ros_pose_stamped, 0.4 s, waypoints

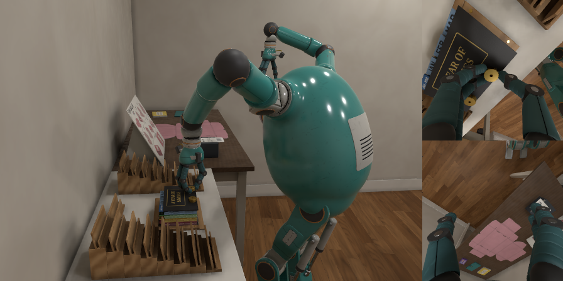R 386 -343 367, 1 0 -100, 0 100 0, 126, tips 0 -75 146, 12 74 147, -12 74 147. L 197 439 79, 1 0 -100, -20 -98 0, 18, tips 0 18 145, 12 -18 147, -12 -17 146. Base. Camera -577 1273 576, 61 -74 -28, -77 -64 1
right_pose: {position: {x: 0.3864, y: -0.3430, z: 0.3673}, orientation: {x: -0.001, y: 1.000, z: -0.002, w: 0.003}}
right_gripper: {position: 0.1261}
right_thumb: {thumb_x: 0.0000, thumb_y: -0.0749, thumb_z: 0.1456}
right_index: {index_x: 0.0115, index_y: 0.0736, index_z: 0.1467}
right_middle: {middle_x: -0.0115, middle_y: 0.0736, middle_z: 0.1467}
left_pose: {position: {x: 0.1971, y: 0.4388, z: 0.0786}, orientation: {x: 0.995, y: -0.101, z: 0.004, w: 0.001}}
left_gripper: {position: 0.0180}
left_thumb: {thumb_x: 0.0000, thumb_y: 0.0176, thumb_z: 0.1451}
left_index: {index_x: 0.0115, index_y: -0.0181, index_z: 0.1466}
left_middle: {middle_x: -0.0115, middle_y: -0.0168, middle_z: 0.1462}
base: {forward: 0.0000, left: 0.0000, turn_left: 0.000}

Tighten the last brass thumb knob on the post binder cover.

right_pose: {position: {x: 0.3855, y: -0.3430, z: 0.3672}, orientation: {x: 0.000, y: 1.000, z: 0.000, w: 0.000}}
left_pose: {position: {x: 0.1958, y: 0.4404, z: 0.0786}, orientation: {x: 0.852, y: -0.523, z: 0.007, w: 0.000}}
left_gripper: {position: 0.0029}
left_thumb: {thumb_x: 0.0000, thumb_y: 0.0095, thumb_z: 0.1424}
left_index: {index_x: 0.0115, index_y: -0.0111, index_z: 0.1444}
left_middle: {middle_x: -0.0115, middle_y: -0.0111, middle_z: 0.1442}
base: {forward: 0.0000, left: 0.0001, turn_left: 0.000}
